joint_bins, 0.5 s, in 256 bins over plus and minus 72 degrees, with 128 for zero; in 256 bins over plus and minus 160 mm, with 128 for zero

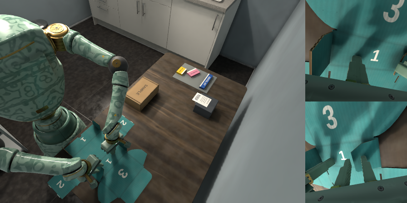R joints 76 -2 -94 41 118 -68 46, 554 58 37, -6 40 -92, 16 -90 -40, 24. L joints 88 29 -116 79 106 -56 76, 524 158 16, 4 -17 -98, 18 -97 18, 0. Torso joints 313. Base. Camera 919 33 945, -43 44 -79, 68 73 4

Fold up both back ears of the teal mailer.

126 125 129 122 127 129 125 54 139 147 132 143 140 124 116 100 128 128 128 128
